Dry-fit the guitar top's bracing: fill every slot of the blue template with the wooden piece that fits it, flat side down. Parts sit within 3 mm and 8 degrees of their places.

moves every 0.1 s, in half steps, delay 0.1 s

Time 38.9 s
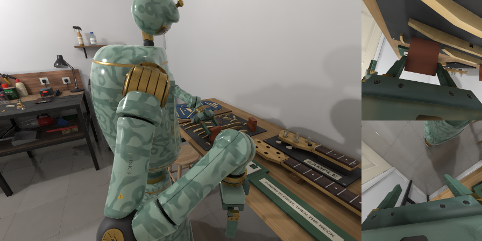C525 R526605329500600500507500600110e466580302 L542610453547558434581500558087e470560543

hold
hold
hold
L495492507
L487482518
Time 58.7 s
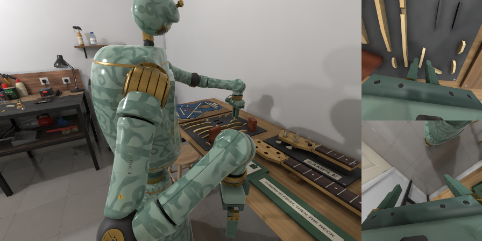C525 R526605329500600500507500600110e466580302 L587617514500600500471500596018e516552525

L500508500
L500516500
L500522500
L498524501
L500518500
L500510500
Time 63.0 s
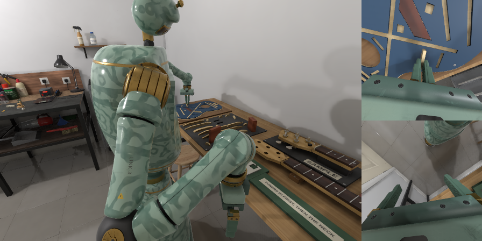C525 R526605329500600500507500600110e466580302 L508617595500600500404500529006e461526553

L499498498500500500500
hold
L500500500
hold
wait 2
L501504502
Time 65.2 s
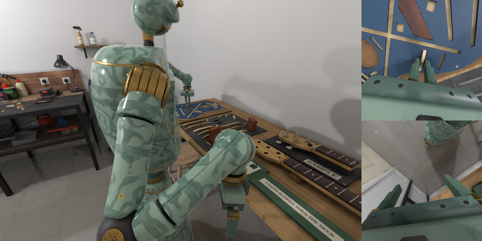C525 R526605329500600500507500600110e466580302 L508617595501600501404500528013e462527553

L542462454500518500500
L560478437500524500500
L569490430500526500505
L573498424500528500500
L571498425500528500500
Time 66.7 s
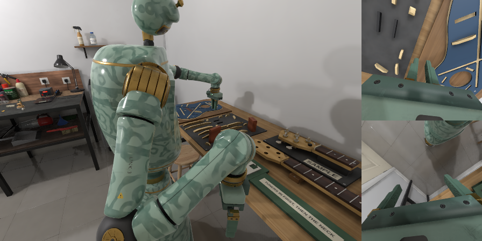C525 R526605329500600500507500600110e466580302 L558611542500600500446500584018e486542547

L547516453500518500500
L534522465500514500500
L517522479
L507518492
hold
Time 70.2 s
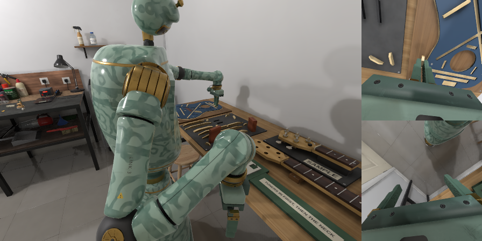C525 R526605329500600500507500600110e466580302 L562609559500600500457500590006e492543545

L484514579
L487522561
L490528542
L493526521
L497518510
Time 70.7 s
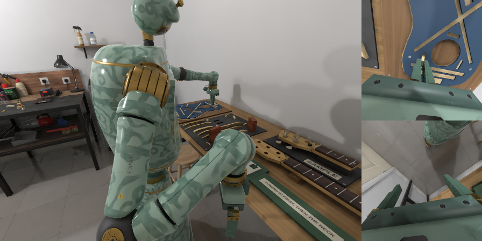C525 R526605329500600500507500600110e466580302 L558614576500600499457501590006e495545542

L501510502
hold
hold
hold
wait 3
L498500497500498500500
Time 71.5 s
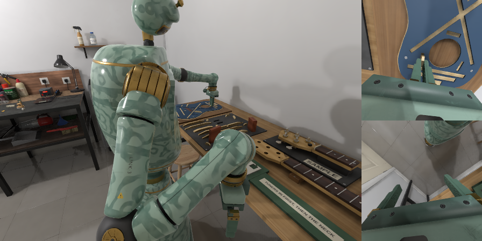C525 R526605329500600500507500600110e466580302 L558616578500600500457500590006e497546541

L496504495
L498508497
L499510498
L500510500
L498510501
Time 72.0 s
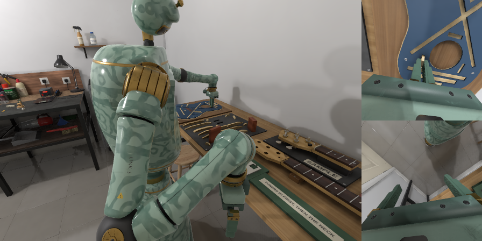C525 R526605329500600500507500600110e466580302 L557618577500600500456500590006e496546541

L500508500
L499506498
hold
L500502500
hold
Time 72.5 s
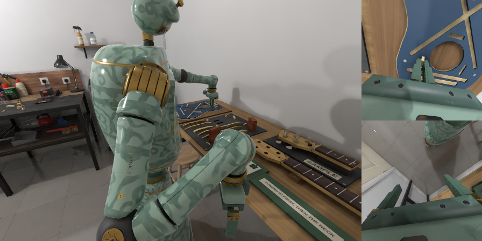C525 R526605329500600500507500600110e466580302 L557620577500600500456500590006e497547541

hold
L500500500500500500510
L500500500500500500507
hold
hold
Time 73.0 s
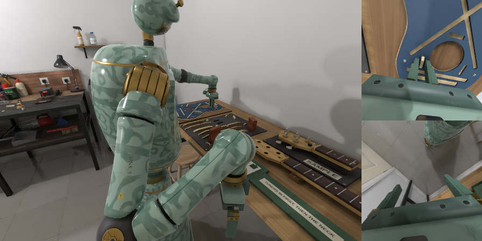C525 R526605329500600500507500600110e466580302 L557620577500600500456500590016e497547541

L499496498
L499480498
L502462496
L517456473500496500500
L533464445500492500500
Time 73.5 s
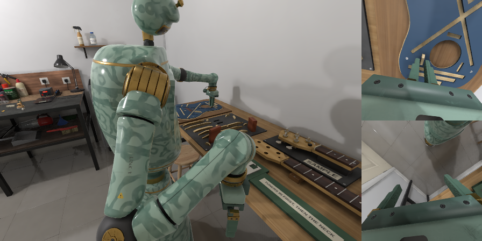C525 R526605329500600500507500600110e466580302 L558615576500600500456500590013e495546542

L549478423500488500500
L557488414498486501505e532498485
L560498406498486501500
L560500406500486500500
L554504414500488500500
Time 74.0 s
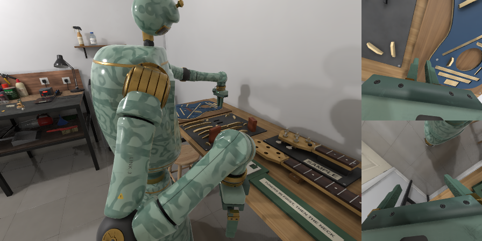C525 R526605329500600500507500600110e466580302 L571611555500600500446500584018e501545540

L547508424500488500500
L536516443499490498500
L527522460499494498500
L514522479
L504516492
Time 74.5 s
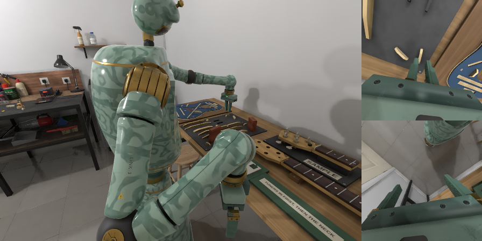C525 R526605329500600500507500600110e466580302 L581615539500600500439500579018e510548532

L500510497
hold
hold
L498498501
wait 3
L500508500
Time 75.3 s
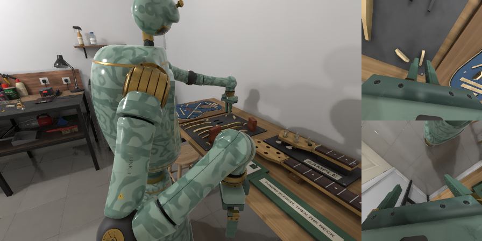C525 R526605329500600500507500600110e466580302 L582617539500600500439500580018e511549531

L497516500
L497522500
L500522500
L500518500
L499510498
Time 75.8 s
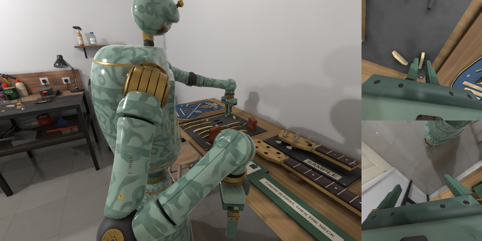C525 R526605329500600500507500600110e466580302 L581621539500600500439500580018e511551530

hold
L500500500
hold
L500498500500500500482
hold
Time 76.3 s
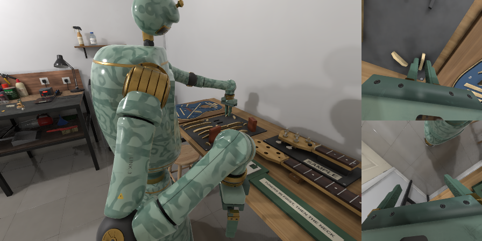C525 R526605329500600500507500600110e466580302 L582622539500600500439500580018e512551529

hold
hold
L500500500
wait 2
L497480500
L493460501500502500500
L476444502500512500500
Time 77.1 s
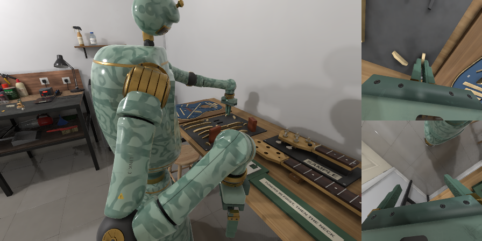C525 R526605329500600500507500600110e466580302 L581620539500600500439500580006e511551530

L457444501500520500500
L440458505498528501500
L430478505498534501500
L427492505498536501500
L424498504498536501500
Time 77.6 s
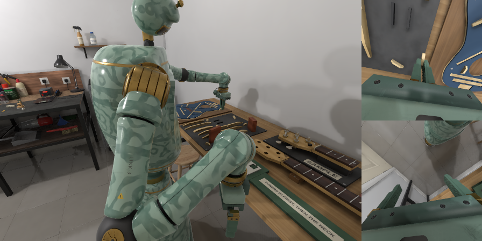C525 R526605329500600500507500600110e466580302 L568610540501600501459500591006e498546541

L423500503498536501500
L424500504500536503500
L425500506500536503500
L425502506498536501500
L426502503500536500500
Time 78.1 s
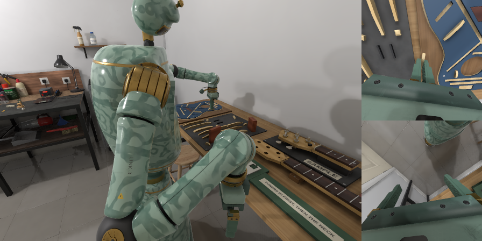C525 R526605329500600500507500600110e466580302 L549609541500600500490500599006e481540549

L426500503500536500500
L424500504498536501500
L427500505498536501500
L431506504498534501500
L438512503498530501500
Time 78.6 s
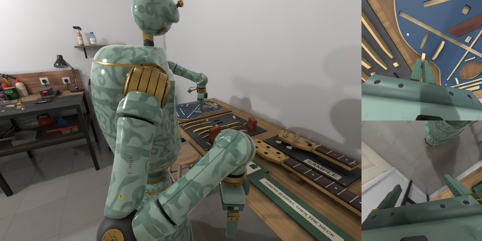C525 R526605329500600500507500600110e466580302 L530610542500600500523499597006e465528553

L451524503500522500500
L467530503500516500500
L481528502
L491518502500504500500
L497510500
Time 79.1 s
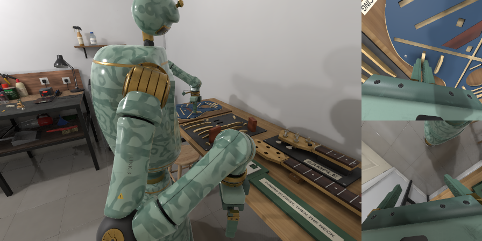C525 R526605329500600500507500600110e466580302 L521616543500600500538500593006e460523553

hold
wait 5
L501502502
L502504503
L500506503
L500506500
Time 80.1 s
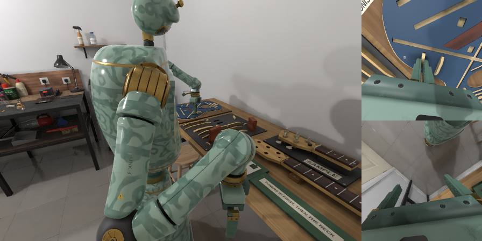C525 R526605329500600500507500600110e466580302 L521617543500600500538500592006e460524553

L500508500
L500510500
L500510500
L500506500
hold
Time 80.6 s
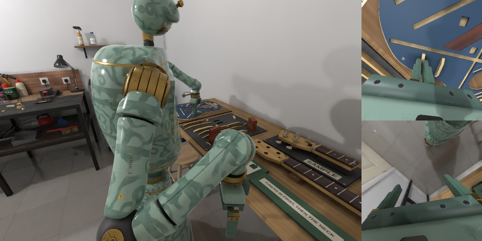C525 R526605329500600500507500600110e466580302 L521620544500600500538500592006e461525553

hold
L498502501503500500510
L498502501503500500507
L500500500500500500500
hold
L500488500
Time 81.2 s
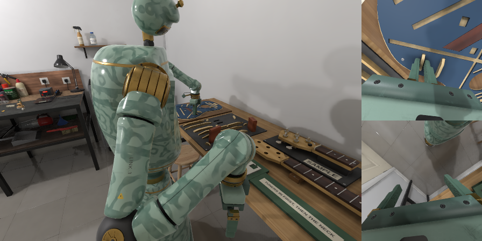C525 R526605329500600500507500600110e466580302 L521620544500600501538499592013e461525553

L502470499
L510452487498496501500
L522442467498492501500
L536448449500488500500
L546466433500486500500
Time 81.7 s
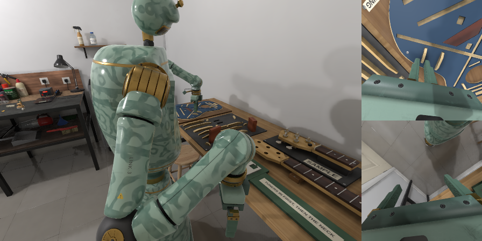C525 R526605329500600500507500600110e466580302 L523611541500600500535500593013e460523553

L551484423500482500512
L553494419500482500500
L554498421500482500500e567554488
L556500419499482498500e570550482
L556500419499480498500
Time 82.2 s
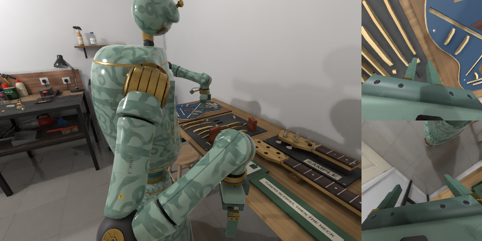C525 R526605329500600500507500600110e466580302 L536607521500600500521500598025e473535551

L553502419500480500500
L551508423500482500500
L548518429500484500500
L538530444500488500500
L524538463500492500500
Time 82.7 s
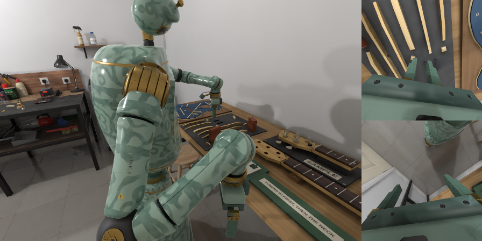C525 R526605329500600500507500600110e466580302 L550609501500600500505500600025e492547543

L512536480499494498500
L504524492
L500514497
hold
hold
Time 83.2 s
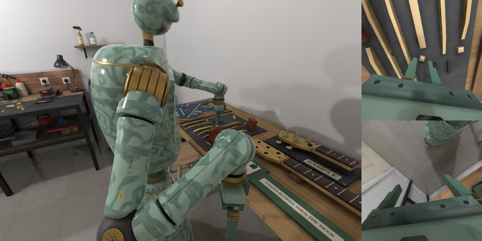C525 R526605329500600500507500600110e466580302 L553616496500600500500500600025e496553539

hold
hold
hold
L500500500
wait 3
L498508501500502500500
L500518503500504500500
L500522503
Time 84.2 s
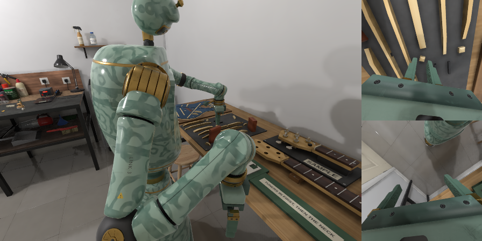C525 R526605329500600500507500600110e466580302 L553618496500600500501500600025e496553539

L498522501
L499516498
L500512500
hold
L498502501
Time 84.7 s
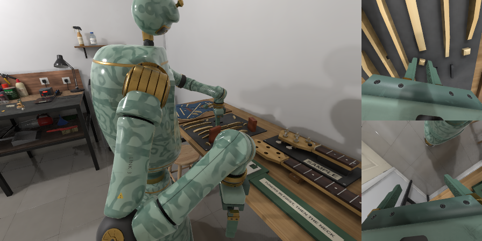C525 R526605329500600500507500600110e466580302 L554623496500600500502500600025e496555538

hold
L500500500500500500475
hold
hold
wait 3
L498480501
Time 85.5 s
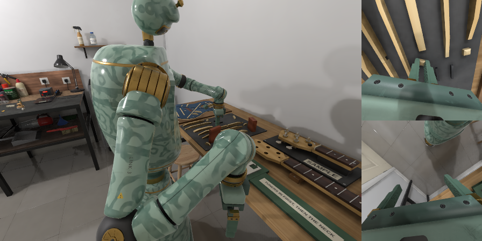C525 R526605329500600500507500600110e466580302 L554623496500600500502500600013e496556538

L498460507
L488446527500502500500
L477444549500506500500
L466458573500508500500
L459476586501510502500
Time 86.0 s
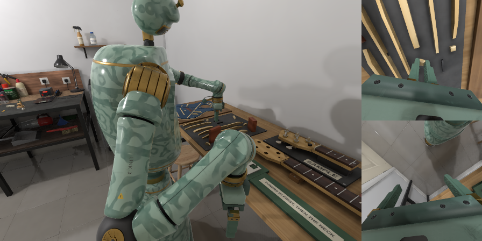C525 R526605328500600500507500600110e466580302 L551613501500600500504500600013e492549542

L457490593501512502500
L456496596500512500500
L456500599500510500500
L455500597500510500500
L456500596500512500500
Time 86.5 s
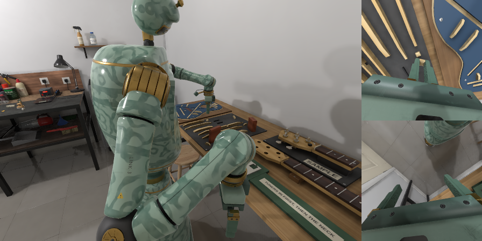C525 R526605329500600500507500600110e466580302 L540610525500600500513500599013e475537551

L456500596500512500500
L456500596500512500500
L455500597500512500500
L456500596501512502500
L458502595501510502500
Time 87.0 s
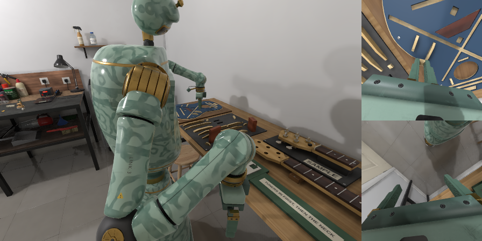C525 R526605329500600500507500600110e466580302 L529610551500600499524500597013e463525553

L460508588500510500500
L463514578502510499500
L472522558502508499500
L482528538
L492526519
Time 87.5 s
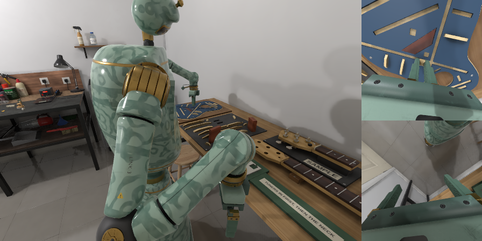C525 R526605329500600500507500600110e466580302 L519613572500600500532500595013e460522553

L498518507
hold
L499502498
hold
hold
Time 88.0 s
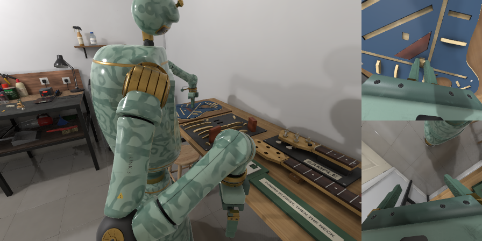C525 R526605329500600500507500600110e466580302 L518617575500600500533500595013e461524553

L500500500
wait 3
L500506500
L502512499
L500514500
L500510500
L500508500
